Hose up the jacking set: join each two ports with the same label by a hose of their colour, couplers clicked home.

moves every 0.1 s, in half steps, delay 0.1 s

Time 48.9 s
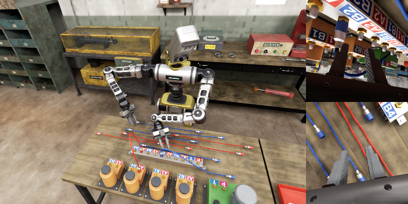C539 R453725469532592477442500418029e405661545 L515739418531564430591500541029e570690441

L613500453514468507500
L609498451514468507500
L611502450513470508500
L608504449511470509500
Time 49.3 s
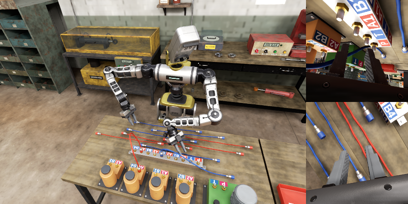C539 R453725468532592477442500418029e405661545 L540739408542573446579500562029e591687438

L608506449511470509500
L608506449511470509500
L609510451511470512500
L606514450509470513500
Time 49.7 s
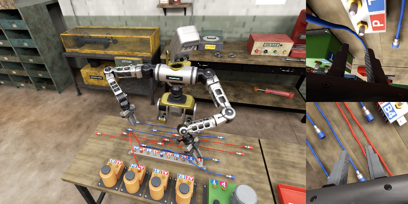C539 R453725468532592477442500418029e405661545 L564740397546580463563500578029e608684440

L606518450509468513500
L606522453507468514500
L601530457507468514500e532492512
L591536460507468514500e520494508
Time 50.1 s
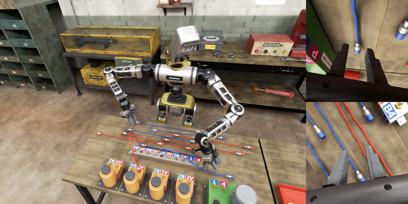C539 R453725468532592477442500418029e405661545 L587745387544587479542500591029e618682444

L568532472503474512500
L542524484501484509500
L519514492501492504500
hold
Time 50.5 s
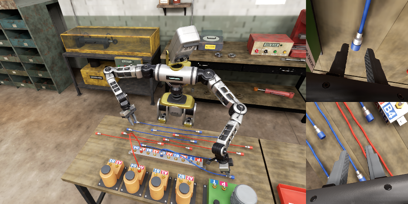C539 R453725468532592477442500418029e405661545 L601751381539591489527500596029e619683445

hold
L500500500
L501504502
L501520502501504497500
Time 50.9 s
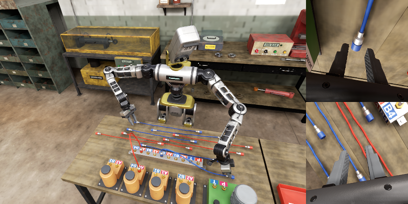C539 R453725468532592477442500418029e405661545 L601751381539591489526500597029e619683445

L501536502498506494500
L501540502
L501532502499502498500
L502520499
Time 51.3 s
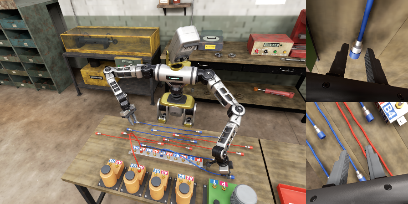C539 R453725468532592477442500418029e405661545 L601758382541590488529500596029e617686445

L500512500
L500506500
hold
hold
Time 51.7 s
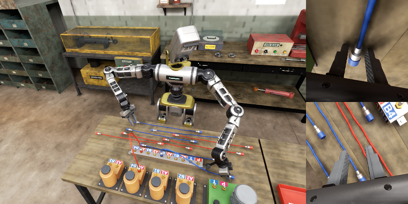C539 R453725468532592477442500418029e405661545 L601761381541590487529500596029e616687445

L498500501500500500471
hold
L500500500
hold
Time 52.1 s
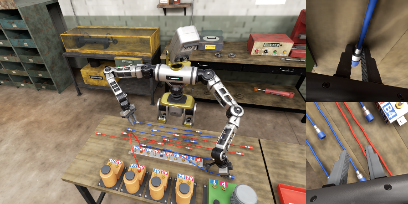C539 R453725468532592477442500418029e405661545 L601761381541590487529500596016e616687445

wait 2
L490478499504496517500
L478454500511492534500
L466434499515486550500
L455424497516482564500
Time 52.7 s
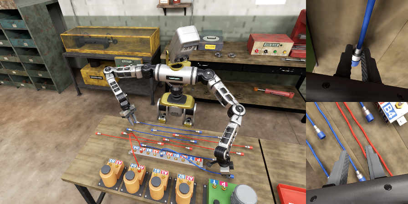C539 R453725468532592477442500418029e405661545 L598754382526596494525500597017e620683445

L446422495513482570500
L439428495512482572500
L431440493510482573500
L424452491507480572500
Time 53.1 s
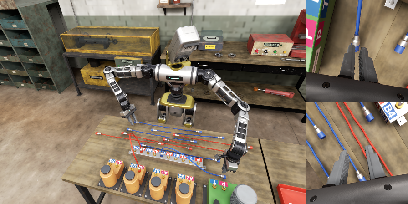C539 R453725468532592477442500418029e405661545 L586738380474597503511500599000e624682447

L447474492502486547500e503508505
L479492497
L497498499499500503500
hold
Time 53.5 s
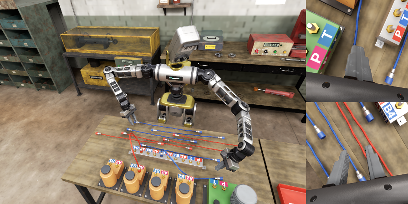C539 R453725468532592477442500418029e405661545 L577733379449586501504501600000e624683448

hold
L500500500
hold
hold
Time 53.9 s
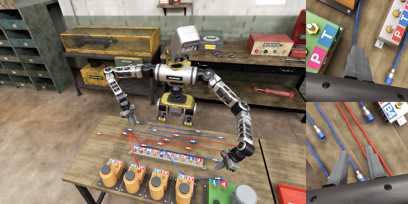C539 R453725468532592477442500418029e405661545 L577733379448585502504501600000e624683448

L504510499499502481529
L507522500498502458500
L508532502498504436500
L514538503495506421500
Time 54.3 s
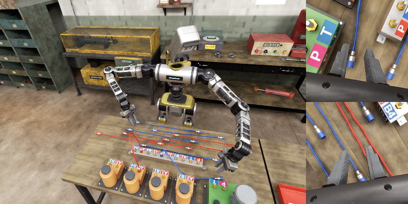C539 R453725468532592477442500418029e405661545 L578736379467594502505500600029e620681445

L517540501493506413500
L517540501493506413500
L517540501491506415500
L516538499490506420500
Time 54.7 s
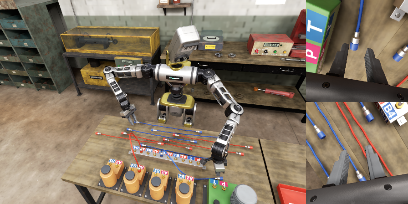C539 R453725468532592477442500418029e405661545 L581745380530595498509499600029e604682438

L512526499492504438500
L507516500495504457500
L504508499497502478500
hold
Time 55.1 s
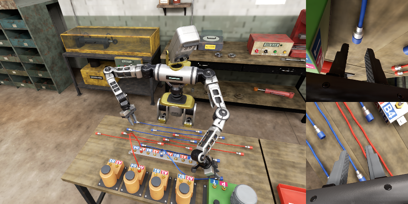C539 R453725468532592477442500418029e405661545 L583750379566575492512500599029e589685437

hold
hold
L501518502499494496500
L502532503500488493500
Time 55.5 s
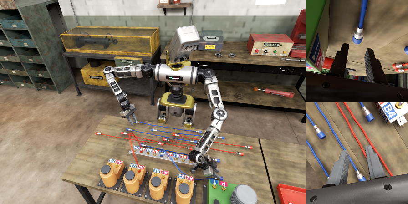C539 R453725468532592477442500418029e405661545 L584752379568573493510500599029e587686437

L501530504
L505526504501500497500
L509528506503510498500
L512528511505518497500
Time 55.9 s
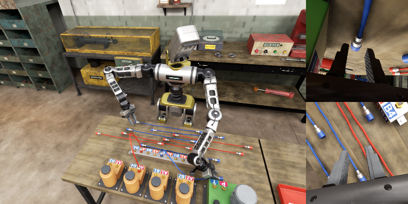C539 R453725469532592477442500418029e405661545 L582755379568573491509503600029e583688438

L513528513507514496500
L512528511
L512528511
L514528510509498496471
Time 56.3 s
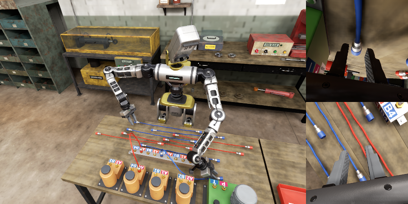C539 R453725469532592477442500418029e405661545 L582757380567572484518505598029e588689439

hold
hold
hold
hold
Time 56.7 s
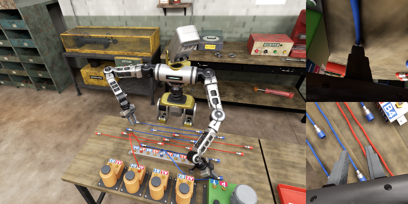C539 R453725469532592477442500418029e405661545 L582757379566573484518506598000e588689439

hold
hold
L518516509512498492540
L518510509
L517500511511502495500e507492496
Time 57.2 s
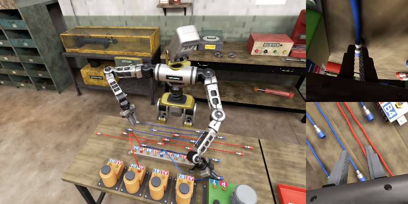C539 R453725469532592477442500418029e405661545 L582757380567573484519505598025e588689439

L517492511509506496500
L514492507507506496500
L501494502503506498500
L498502501
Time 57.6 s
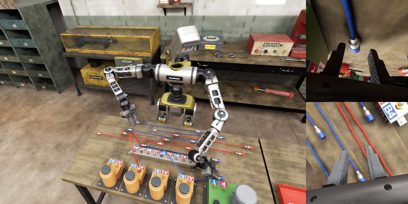C539 R453725468532592477442500418029e405661545 L584756381568572483524500597040e592687438

L500512500
L500518500
L500518500
L500514500
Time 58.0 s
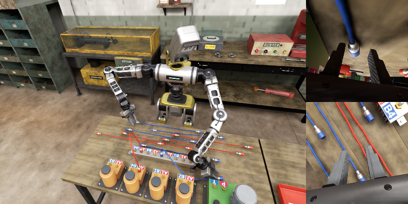C539 R453725468532592477442500418029e405661545 L584759381568572483524500597040e590689439

L500510500
L500506500
hold
hold
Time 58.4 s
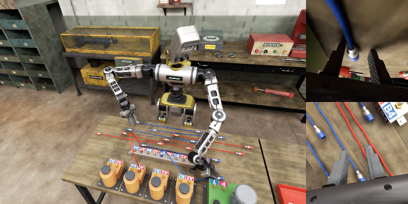C539 R453725468532592477442500418029e405661545 L584760381568572484524500597040e589689439

L500500500500500500460
hold
hold
hold
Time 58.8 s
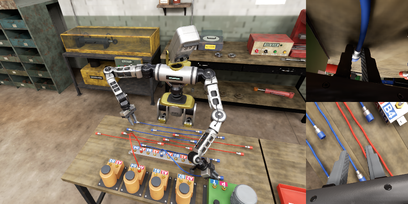C539 R453725468532592477442500418029e405661545 L584760381568572484524500597016e589689439

hold
hold
hold
L493480500505496518500
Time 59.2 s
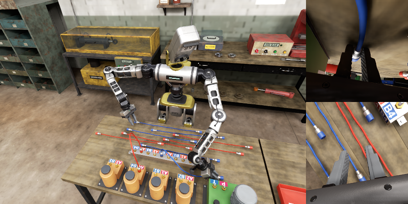C539 R453725468532592477442500418029e405661545 L584760381568572484524500597016e589689439

L483458499510494539500
L473436496512490557500
L464426497512486569500
L458422495512486576500
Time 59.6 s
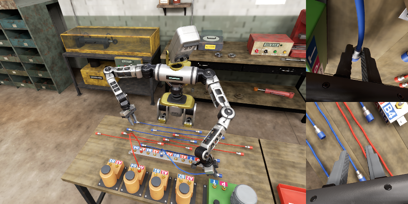C539 R453725468532592477442500418029e405661545 L578748381535593494517500599016e604682438

L452428493511486577500
L445438489511486577500
L436450487509486578500e527500511
L422464485505486576500
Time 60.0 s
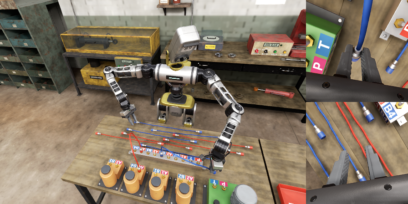C539 R453725468532592477442500418029e405661545 L566734378478597502506500600016e613680441

L412476480501484574500
L399486479500484565500
L392490476498482554500
L385496476497480538500
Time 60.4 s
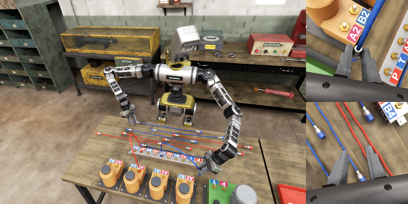C539 R453725468532592477442500418029e405661545 L545730373434575496494500600016e609687442

L391500477498480523500
L414500483499484513500
L445500489499488506500
L475502495
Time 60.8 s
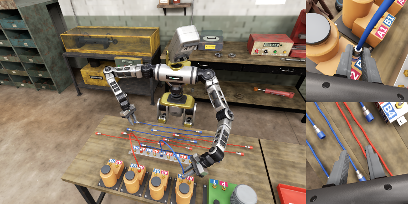C539 R453725468532592477442500418029e405661545 L527730369427567487482500598016e599691441

L490500499
hold
hold
hold
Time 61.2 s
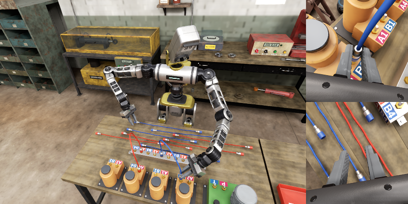C539 R453725468532592477442500418029e405661545 L525730369427567486481500598016e598691441

hold
L502504499
L502508499
L500512500
L500514500
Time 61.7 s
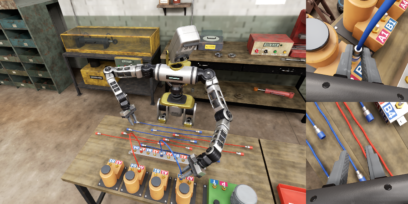C539 R453725468532592477442500418029e405661545 L525731369427567486481500598016e598691441

L500514500
L500514500
L500510500
hold
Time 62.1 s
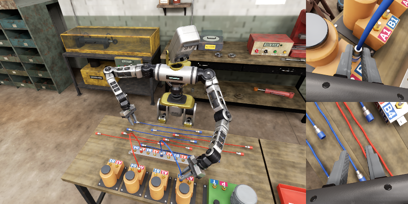C539 R453725468532592477442500418029e405661545 L525734369427567486481500598016e597692441

hold
L503516501501500497500
L503532501499500496500
L503540501501500494500
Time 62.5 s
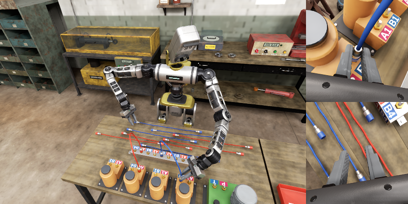C539 R453725469532592477442500418029e405661545 L525735369427567486482500598016e596692442

L506552501503498491500e490502499
L506556501e493504500
L506552501
L503534501503500493500
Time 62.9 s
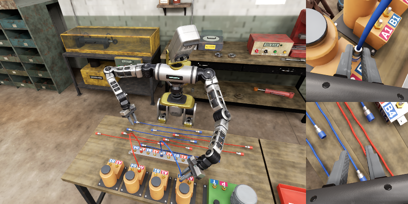C539 R453725469532592477442499418029e405661545 L526735369427567486481501598016e596692441

L500518500501500497500
L500510500502500499500
L499508498
hold
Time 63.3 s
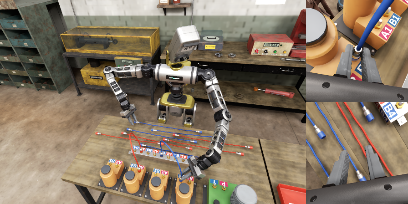C539 R453725469532592477442500418029e405661545 L526735369427566486482500598016e598693442

hold
hold
L499504498502498499513
L500502500
L500500500
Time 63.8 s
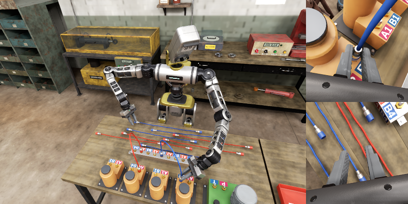C539 R453725469532592477442500418029e405661545 L526736369427567486481500598025e598692442

hold
hold
hold
hold
hold
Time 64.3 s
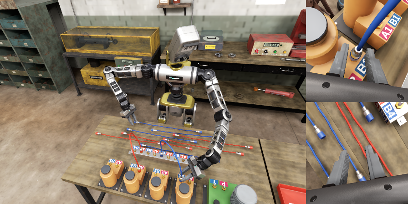C539 R453725468532592477442500418029e405661545 L526736369427567486481500598029e598692442

R492506503503498505500 L518492509499502496500
R482512505507496510500 L537484526501504490500
R476518507510494515500 L548486554503510476500
R471522510513492520500 L548494583507516464500
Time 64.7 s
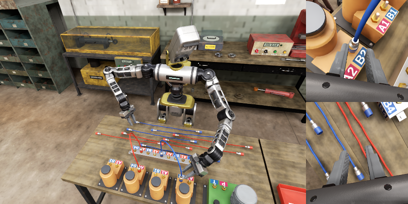C539 R449728469526595482445500417029e405661543 L532733375433573489484501599029e607691443

R462530511518490527500 L541502598506518455500
R456536513519488533500 L532510601504518452500
R454540514521488534500 L526516603503520450500e523476499
R458538513519488535500 L521520604503520450500
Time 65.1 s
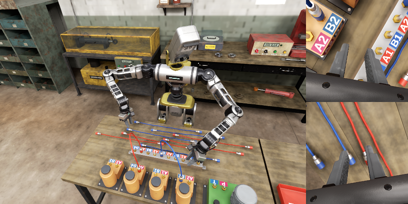C539 R440735472505600497452500412029e405664536 L540735397461592498498501600029e616687445

R462538511518488534500 L519522603500520450500
R463540510516488535500 L517526601497522449500
R466542511516488535500 L517532597495522446500
R472540509515488533500 L518536591494522444500
